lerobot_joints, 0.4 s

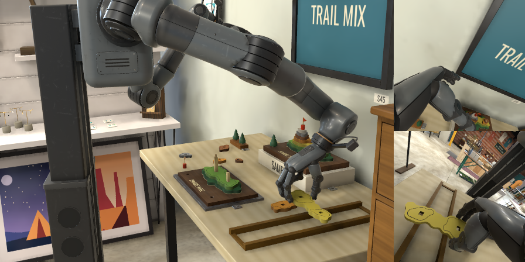R joints 64 33 -87 66 106 -91 -138, 497 -170 65, -1 -2 -100, -100 0 1, 50, tips 16 13 124, 26 78 125, 6 81 124, -13 40 60. L joints 1 18 35 135 50 -90 60, 491 378 404, 43 -72 -54, -79 -60 17, 96, tips 17 13 122, 29 -106 123, 6 -107 125, -18 -107 121. Torso joints 834. Base. Camera 111 -1261 566, 10 96 -27, 99 -11 -3
{"right_j1.pos": 63.7, "right_j2.pos": 33.1, "right_j3.pos": -86.9, "right_j4.pos": 65.8, "right_j5.pos": 106.2, "right_j6.pos": -90.6, "right_j7.pos": -138.1, "right_grip.pos": 52, "right_thumb_x.pos": 16.2, "right_thumb_y.pos": 12.6, "right_thumb_z.pos": 123.6, "right_index_x.pos": 26.4, "right_index_y.pos": 78.0, "right_index_z.pos": 124.6, "right_middle_x.pos": 5.6, "right_middle_y.pos": 80.6, "right_middle_z.pos": 124.2, "right_ring_x.pos": -13.2, "right_ring_y.pos": 40.3, "right_ring_z.pos": 60.2, "left_j1.pos": 1.2, "left_j2.pos": 18.2, "left_j3.pos": 35.0, "left_j4.pos": 135.1, "left_j5.pos": 50.3, "left_j6.pos": -90.2, "left_j7.pos": 59.6, "left_grip.pos": 100, "left_thumb_x.pos": 16.8, "left_thumb_y.pos": 12.6, "left_thumb_z.pos": 122.0, "left_index_x.pos": 29.1, "left_index_y.pos": -105.9, "left_index_z.pos": 123.5, "left_middle_x.pos": 5.6, "left_middle_y.pos": -106.9, "left_middle_z.pos": 124.6, "left_ring_x.pos": -18.0, "left_ring_y.pos": -107.0, "left_ring_z.pos": 121.0, "t1.pos": 833.8, "forward.pos": 0.0, "left.pos": 0.0, "turn_left.pos": 0.0}

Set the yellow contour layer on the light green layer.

{"right_j1.pos": 67.8, "right_j2.pos": 36.2, "right_j3.pos": -84.7, "right_j4.pos": 87.6, "right_j5.pos": 109.6, "right_j6.pos": -89.1, "right_j7.pos": -119.7, "right_grip.pos": 37, "right_thumb_x.pos": 19.2, "right_thumb_y.pos": 40.8, "right_thumb_z.pos": 117.7, "right_index_x.pos": 25.5, "right_index_y.pos": 62.8, "right_index_z.pos": 121.6, "right_middle_x.pos": 5.6, "right_middle_y.pos": 67.4, "right_middle_z.pos": 121.4, "right_ring_x.pos": -13.2, "right_ring_y.pos": 40.8, "right_ring_z.pos": 58.5, "left_j1.pos": 1.2, "left_j2.pos": 18.2, "left_j3.pos": 34.9, "left_j4.pos": 134.9, "left_j5.pos": 50.2, "left_j6.pos": -90.1, "left_j7.pos": 59.5, "left_grip.pos": 100, "left_thumb_x.pos": 16.8, "left_thumb_y.pos": 12.6, "left_thumb_z.pos": 122.0, "left_index_x.pos": 29.1, "left_index_y.pos": -105.9, "left_index_z.pos": 123.5, "left_middle_x.pos": 5.6, "left_middle_y.pos": -106.9, "left_middle_z.pos": 124.6, "left_ring_x.pos": -18.0, "left_ring_y.pos": -107.0, "left_ring_z.pos": 121.0, "t1.pos": 834.8, "forward.pos": 0.0, "left.pos": 0.0, "turn_left.pos": 0.0}
